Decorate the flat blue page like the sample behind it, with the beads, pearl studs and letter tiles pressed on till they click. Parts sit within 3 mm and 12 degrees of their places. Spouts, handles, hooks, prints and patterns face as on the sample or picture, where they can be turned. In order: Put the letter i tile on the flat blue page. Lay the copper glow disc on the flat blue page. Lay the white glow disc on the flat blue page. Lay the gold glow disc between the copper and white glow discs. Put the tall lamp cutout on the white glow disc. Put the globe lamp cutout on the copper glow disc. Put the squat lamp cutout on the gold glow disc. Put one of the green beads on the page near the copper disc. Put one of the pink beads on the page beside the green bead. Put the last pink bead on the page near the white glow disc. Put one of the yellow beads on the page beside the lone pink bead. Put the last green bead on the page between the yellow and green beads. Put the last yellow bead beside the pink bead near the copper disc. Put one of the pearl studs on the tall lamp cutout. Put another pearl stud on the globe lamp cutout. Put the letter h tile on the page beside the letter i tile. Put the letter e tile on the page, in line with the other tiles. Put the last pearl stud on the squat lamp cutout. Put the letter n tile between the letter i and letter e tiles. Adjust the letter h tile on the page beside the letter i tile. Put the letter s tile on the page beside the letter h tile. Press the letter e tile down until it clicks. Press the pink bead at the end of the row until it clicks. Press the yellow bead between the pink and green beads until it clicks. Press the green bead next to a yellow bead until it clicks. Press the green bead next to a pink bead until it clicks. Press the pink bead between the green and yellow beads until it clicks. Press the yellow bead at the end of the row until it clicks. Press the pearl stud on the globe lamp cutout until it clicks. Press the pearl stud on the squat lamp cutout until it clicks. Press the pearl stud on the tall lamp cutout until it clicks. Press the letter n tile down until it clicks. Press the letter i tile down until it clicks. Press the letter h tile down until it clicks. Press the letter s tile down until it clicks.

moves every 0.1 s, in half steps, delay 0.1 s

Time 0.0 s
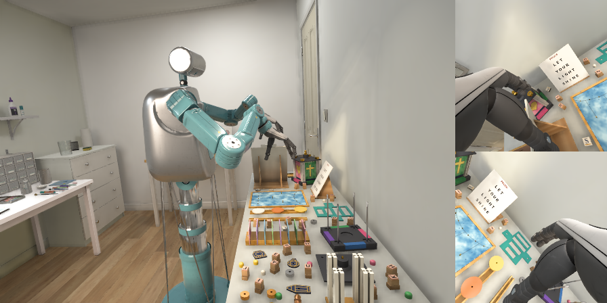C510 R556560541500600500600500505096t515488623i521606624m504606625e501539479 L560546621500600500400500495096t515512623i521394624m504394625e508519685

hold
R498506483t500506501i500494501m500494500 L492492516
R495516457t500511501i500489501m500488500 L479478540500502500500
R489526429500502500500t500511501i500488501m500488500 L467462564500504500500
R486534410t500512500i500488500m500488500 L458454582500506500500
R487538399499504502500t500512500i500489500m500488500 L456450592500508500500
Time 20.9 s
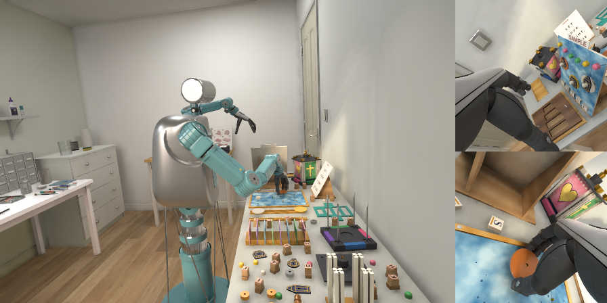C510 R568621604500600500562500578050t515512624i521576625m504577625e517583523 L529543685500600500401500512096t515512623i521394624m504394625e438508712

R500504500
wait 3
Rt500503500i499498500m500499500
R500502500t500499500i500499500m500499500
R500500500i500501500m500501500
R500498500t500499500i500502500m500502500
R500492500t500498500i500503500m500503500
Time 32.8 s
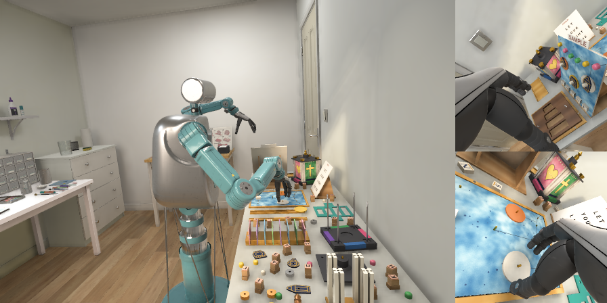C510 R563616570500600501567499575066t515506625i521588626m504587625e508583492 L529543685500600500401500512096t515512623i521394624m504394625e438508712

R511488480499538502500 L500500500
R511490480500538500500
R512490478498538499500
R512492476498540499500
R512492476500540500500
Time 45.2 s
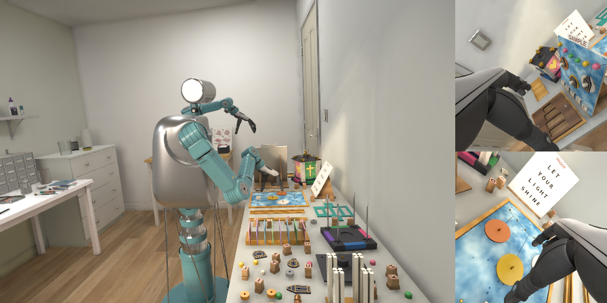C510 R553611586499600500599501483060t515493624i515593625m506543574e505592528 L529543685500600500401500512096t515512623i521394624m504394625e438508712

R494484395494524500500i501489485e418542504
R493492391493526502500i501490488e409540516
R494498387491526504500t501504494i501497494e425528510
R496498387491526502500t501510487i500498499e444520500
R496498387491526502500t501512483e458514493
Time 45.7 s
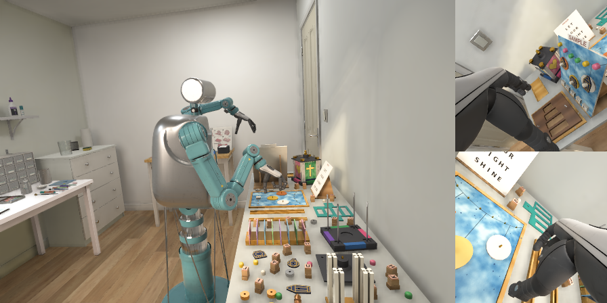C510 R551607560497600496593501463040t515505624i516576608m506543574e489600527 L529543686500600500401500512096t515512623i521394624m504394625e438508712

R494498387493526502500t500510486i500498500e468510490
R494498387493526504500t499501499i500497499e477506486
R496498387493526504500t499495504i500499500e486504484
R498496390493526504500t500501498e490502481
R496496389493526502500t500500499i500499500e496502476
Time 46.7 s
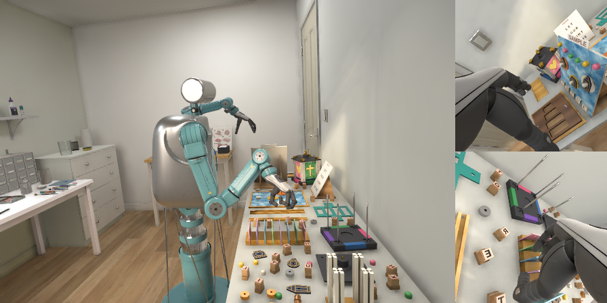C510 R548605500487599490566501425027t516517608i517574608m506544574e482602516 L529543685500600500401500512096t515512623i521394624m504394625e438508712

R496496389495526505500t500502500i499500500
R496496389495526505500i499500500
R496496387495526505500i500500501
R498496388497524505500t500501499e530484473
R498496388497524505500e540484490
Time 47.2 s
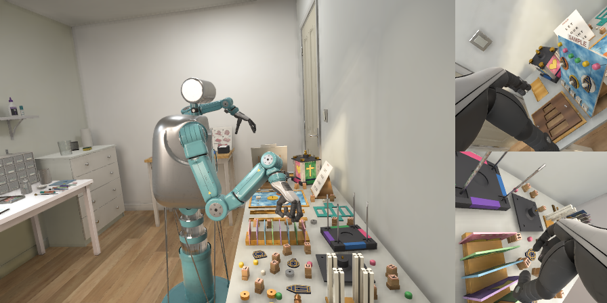C510 R546604470480597490546501411025t516519607i516574608m506543575e486599505 L529543685500600500401500512096t515512623i521394624m504394625e438508712

R496496389497526505500e544480491
R496496389497526505500e547476485
R496498389497524505500e542470467
R496502389496524507500
R496508387496526507500
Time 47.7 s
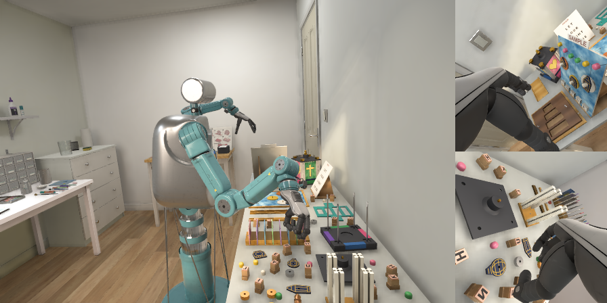C510 R545603441473596494525501403024t516519606i516574608m506543575e498593499 L529543685500600500401500512096t515512623i521394624m504394625e438508712

R496514389497526505500
R498530404497522505500
R499544423497520505500
R500550451497516503500
R502546478
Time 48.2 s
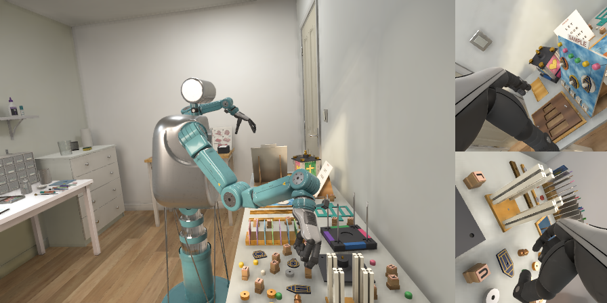C510 R543609415466594500503501400024t516519606i516574608m506543575e505581486 L529543685500600500401500512096t515512623i521394624m504394625e438508712

R501532496498502499500
hold
R500502500
hold
R500500500
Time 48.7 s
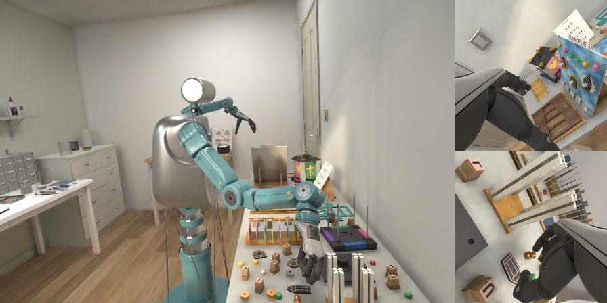C510 R543616412466594501499500400024t516519606i516574608m506543575e505580485 L529543685500600500401500512096t515512623i521394624m504394625e438508712

R496512501
R491528504
R488540505
R486542505
R488536505
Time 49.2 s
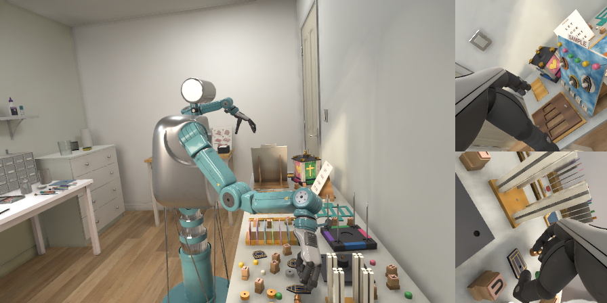C510 R541622413466594501499500400024t516519606i516574608m506543575e504582485 L529543685500600500401500512096t515512623i521394624m504394625e438508712

R491526504
R494516500
R496510499
R498506499t501500500
Rt500499500
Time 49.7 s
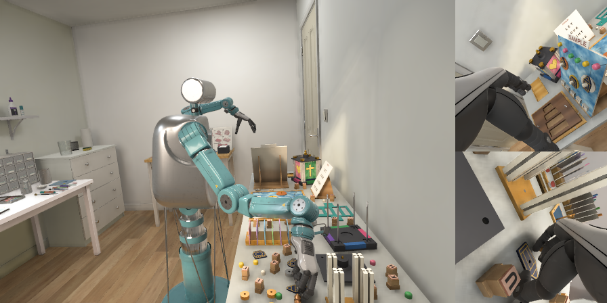C510 R539627413466594500499500400024t516519606i516574608m506543575e501584487 L529543685500600500401500512096t515512623i521394624m504394625e438508712

Rt500499500i500501500
Rt499500500
Rt500501500i500499500
Rt500505500i500495500
R500500500
hold
Ri500496501
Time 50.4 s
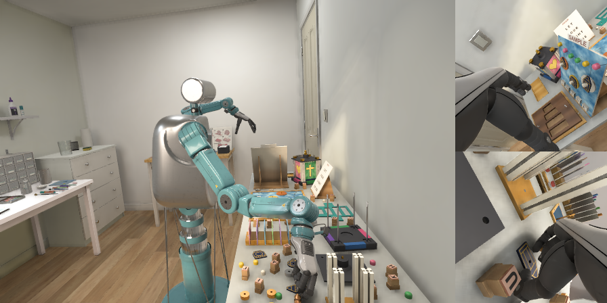C510 R539627413466594500499500400020t517522606i517571607m506543575e501584487 L529543685500600500401500512096t515512623i521394624m504394625e438508712

Rt500502500i500496501
Rt501502500i501495500
Rt501503500i501495500
Rt500499500i500499500m500500499
Rt500502499i500498499m500500498
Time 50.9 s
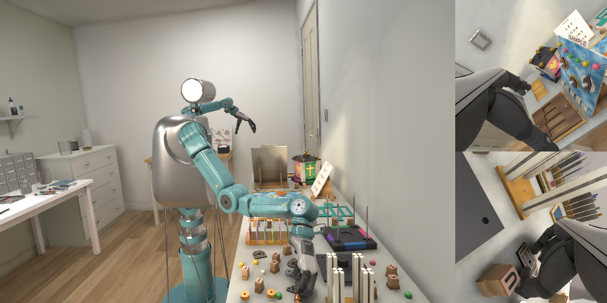C510 R539627413466594500499500400015t517524607i518566608m506543575e501584486 L529543685500600500401500512096t515512623i521394624m504394625e438508712

Rt500503498i500497498m500500497
R500496500t500505499i500496499m500500497
R500490500t500503499m500500497
R500484500t500502499i501496499m500500497
R500482500m500500497
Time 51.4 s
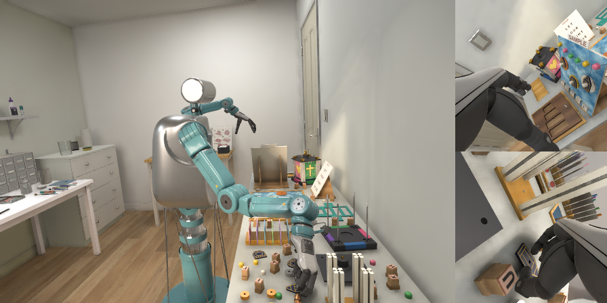C510 R539626413466594501499500400014t517525607i517566608m506543571e501584487 L529543685500600500401500512096t515512623i521394624m504394625e438508712

R500476500
R500472500
R501476498t500501499
hold
R500498500
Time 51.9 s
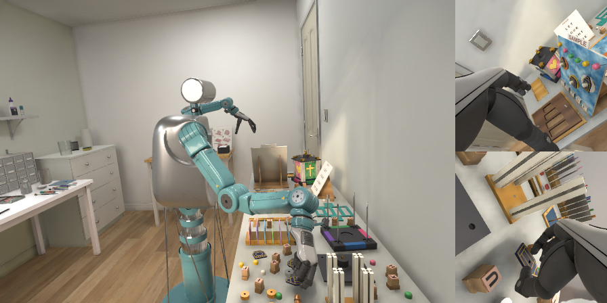C510 R539620413466594500499500400014t517526607i518566608m506543568e502584486 L529543685500600500401500512096t515512623i521394624m504394625e438508712

Rt500502499i500498499
Rt500501501i499500501m500500506
Rt500505501i500496501
hold
Rt501505500i501495500
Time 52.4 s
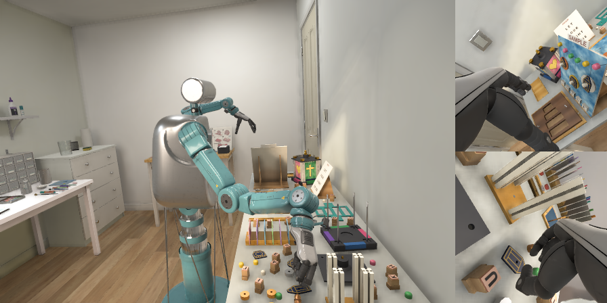C510 R539620413466594500499500400008t517529607i518562608m506543573e502584486 L529543685500600500401500512096t515512623i521394624m504394625e438508712

Rt501504500i501495500
Ri500495500
Rt500503500i500495500
Rt500503499i501495499
Rt500503499
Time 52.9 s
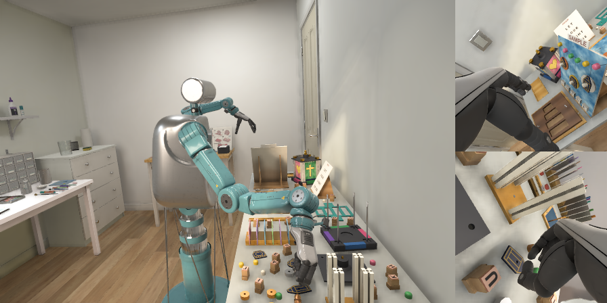C510 R539620413466594501499500400000t518535607i519555608m506543574e502584486 L529543685500600500401500512096t515512623i521394624m504394625e438508712

R500498500499498498500t500498500i499507500
R500490500500488494500t499491501i498514500
R498484501501476490500t498486501i497519500
R496482501502470486500t498483502i497519500
R498486501504468485500t498487502
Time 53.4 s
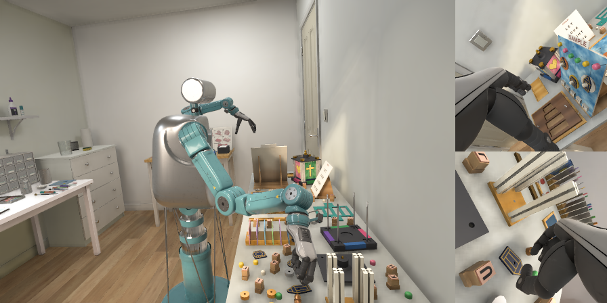C510 R539618413471596497511500401014t517526607i517568608m506543574e499586487 L529543685500600500401500512096t515512623i521394624m504394625e438508712

R498486499505466483500t498493500i499507500
R498486499505466483500
R498486499506466485500t500499498
R498488499508466486500
R501492498508466484500
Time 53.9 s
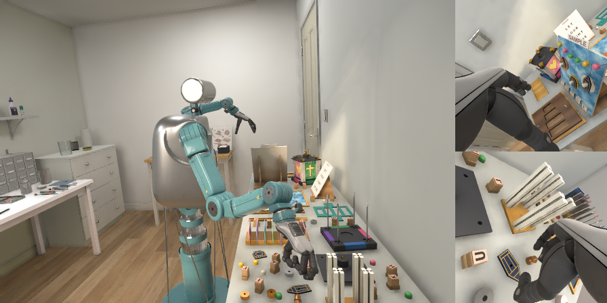C510 R539614413487599495541500409029t515517607i516578608m506543574e490591488 L529543685500600500401500512096t515512623i521394624m504394625e438508712

R503500497508468486500
R501508496507472487500
R501512498507476489500
R500508500506486493500
hold
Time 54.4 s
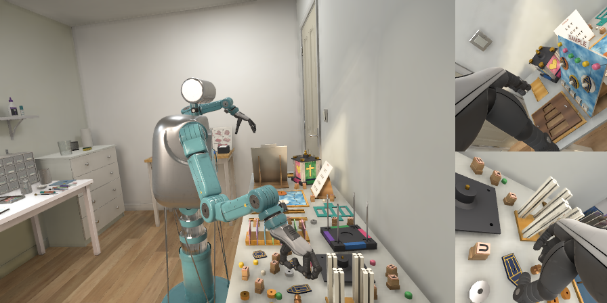C510 R540615413499600499563500422029t516516607i516578608m506543574e484592485 L529543685500600500401500512096t515512623i521394624m504394625e438508712

hold
R500520500
R499538502
R499548502
R499544502
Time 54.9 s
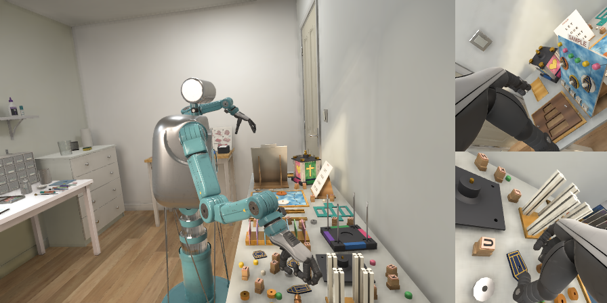C510 R540620413500600500563500423029t516516607i516578608m506543574e483592486 L529543685500600500401500512096t515512623i521394624m504394625e438508712

R500534500
R500524500
R500516500
R500512500
hold
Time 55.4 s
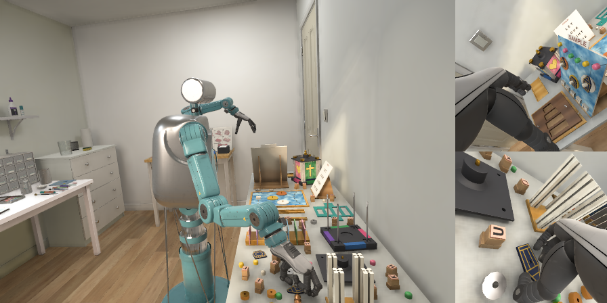C510 R540628413500600500563500423029t516516607i516577608m506543574e482593487 L529543685500600500401500512096t515512623i521394624m504394625e438508712

hold
hold
R499502502t501505500i501495500
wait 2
R500500500t500503500i500495501
Rt500502500
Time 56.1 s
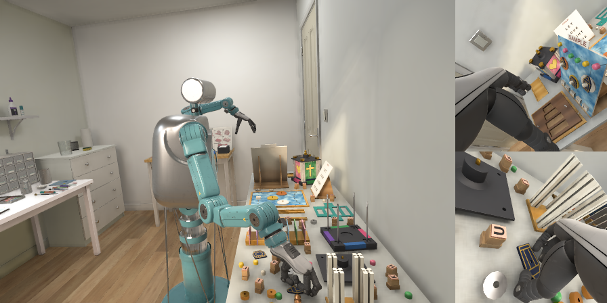C510 R540628413500600500563500423022t516521607i517573607m506543574e482594487 L529543685500600500401500512096t515512623i521394624m504394625e438508712

Ri500495501
Ri500497500
Rt500500499i500497499m500500499
R500502500t501502499i501496499m500500497
hold
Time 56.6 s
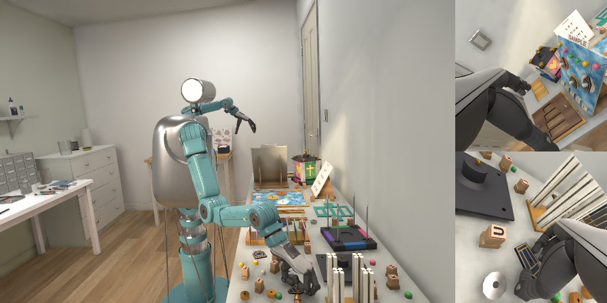C510 R540628413500600500563500423019t516522607i517569608m506543574e482594487 L529543685500600500401500512096t515512623i521394624m504394625e438508712

R500496500m500500497
R500490500i500497499m500500497
R500484500t500501499m500500497
R500480500t500502499i500497499
R500474500t500502500
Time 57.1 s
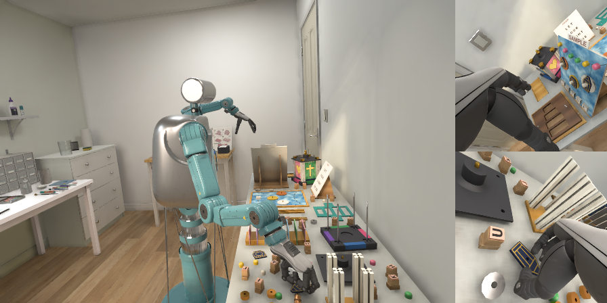C510 R540626413500600500563500423016t517523606i517566607m506544569e482593487 L529543685500600500401500512096t515512623i521394624m504394625e438508712

R500470500
R501480498
hold
hold
hold
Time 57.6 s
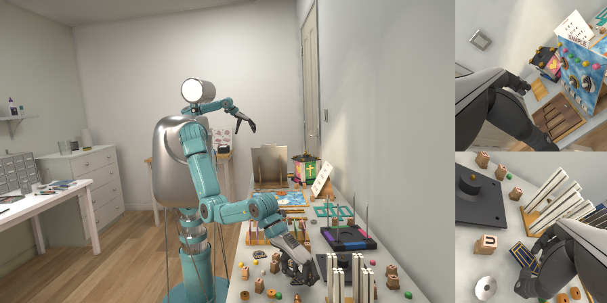C510 R540621413500600500563500423016t517524607i517567608m506543568e482593486 L529543685500600500401500512096t515512623i521394624m504394625e438508712

R501470502500492500500
R502442507500486500500
R504430526500476500500
R506436547500466500500
R509454568500462500500
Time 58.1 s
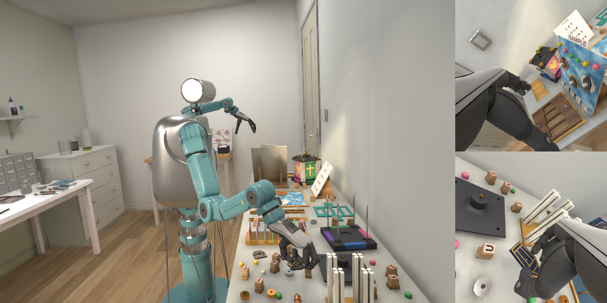C510 R541609417500600500573500432016t517524607i517567608m506543568e482591483 L529543685500600500401500512096t515512623i521394624m504394625e438508712

R512472582500460500500
R512486588502460501500t499502498
R512494588502462501500m500500499
R514500590502462501500m500501498
R514502590502462501500t500503499i501495499
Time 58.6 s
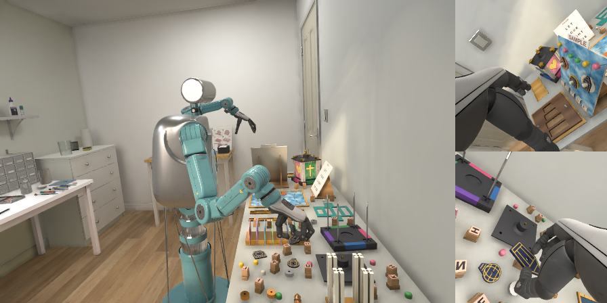C510 R544604439500600499592500461016t517524607i517567608m506544568e479594486 L529543685500600500401500512096t515512623i521394624m504394625e438508712

R512504590502460501500m500501498
R512504590502460501500i501495498m500500498
R512506590502462501500e497512526
R514504588502462499500
R514504588502462499500
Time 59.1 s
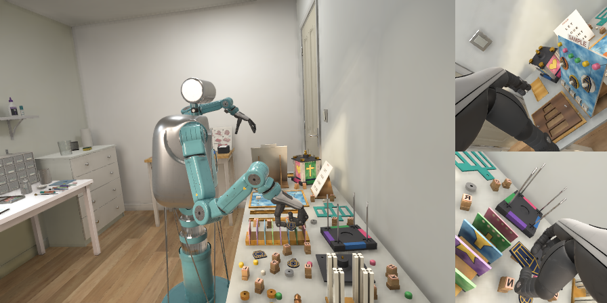C510 R548605462500600500600500496016t517524607i517567608m506544565e476597492 L529543685500600500401500512096t515512623i521394624m504394625e438508712

R512504588500462500500
R512506590500462500500
R512504590502462501500
R514504588502462501500
R514504588502460501500e504498493
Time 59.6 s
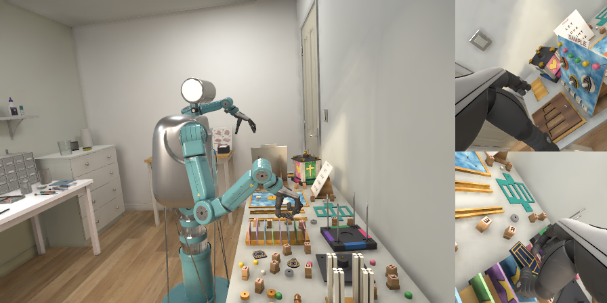C510 R551606486500600500595500531016t517524607i517567608m506544565e476599497 L529543685500600500401500512096t515512623i521394624m504394625e438508712

R512504588500460500500
R512504588500462500500
R514504590502462499500
R514504590502462499500e522492495
R512504588502462501500e525490492
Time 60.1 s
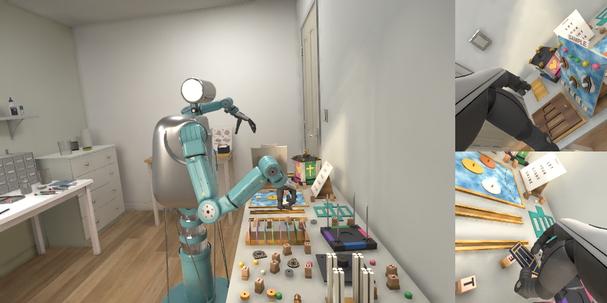C510 R555607510500600500578500562016t517524607i517567608m506544565e480599498 L529543685500600500401500512096t515512623i521394624m504394625e438508712

R513504586502462501500e533492507
R512504588500462500500e540496523
R514504590500462500500
R512504590502462501500
R512504588502462501500
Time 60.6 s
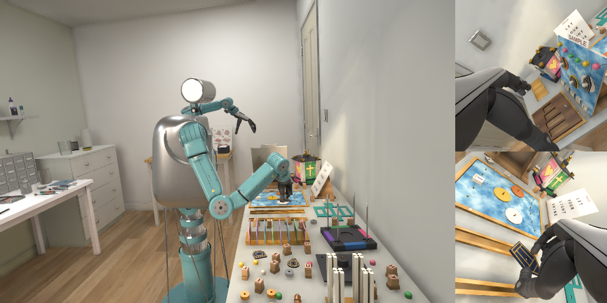C510 R559608534499600500552501585016t517524607i517567608m506544565e489597500 L529543685500600500401500512096t515512623i521394624m504394625e438508712

R512506588501462498500
R514508590501462498500
R512510588502462501500e550480523
R513514586502462501500e552474515
R512524580500462500500e547474516
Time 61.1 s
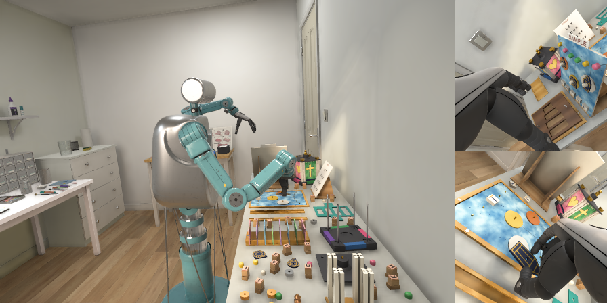C510 R562610557499600500519500598016t517524607i517567608m506544565e501593508 L529544685500600500401500512096t515512623i521394624m504394625e438508712

R510534573501464498500e543474519
R506540549502474499500e527482509
R504542524502486501500e510492503
R500532506502494501500
R499518502
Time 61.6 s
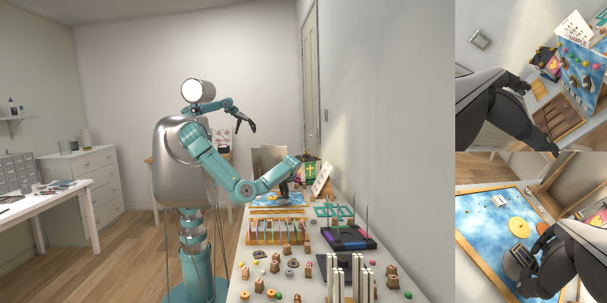C510 R564620570499600500495500600016t517524607i517567608m506544565e510588511 L529543685500600500401500512096t515512623i521394624m504394625e438508712

R500508500
hold
R500500500
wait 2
R500504500
R501508498
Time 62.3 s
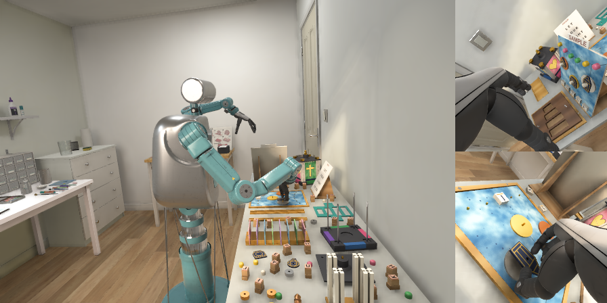C510 R564621571500600500495500600016t517524607i517567608m506544565e510588511 L529543685500600500401500512096t515512623i521394624m504394625e438508712

R499508498
R498506499
R500504500
R500504500
hold
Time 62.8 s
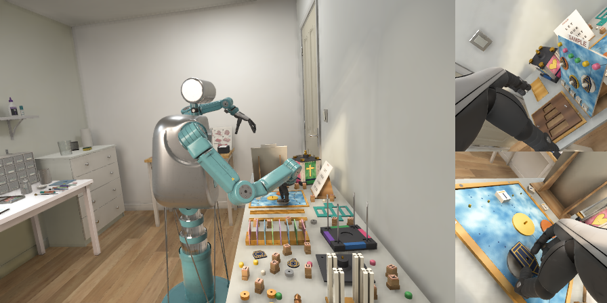C510 R564623570500600500495500600016t517524607i517567608m506544565e509588511 L529543685500600500401500512096t515512623i521394624m504394625e438508712

R500502500
hold
hold
R500502500
R500504500
R500506500
